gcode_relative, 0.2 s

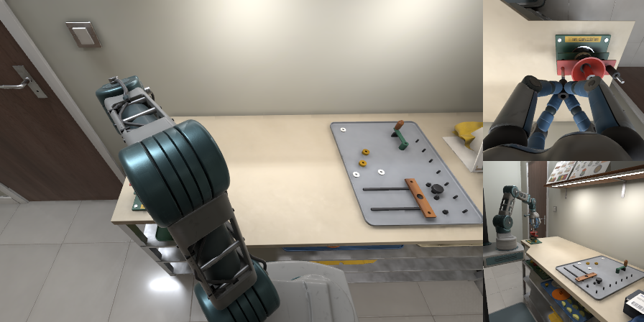R 459 370 194, 17 1 -99, 71 69 13, 13, tips 0 -16 156, 15 0 157, 0 15 155, -16 0 156. Base. Head -3 52. Camera 16 159 734, 62 -3 -78, -5 -100 0

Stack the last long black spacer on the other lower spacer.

G91 G1 X0.1 Y-0.9 Z-5.3 A0.0 B0.0 C0.0 S0.2
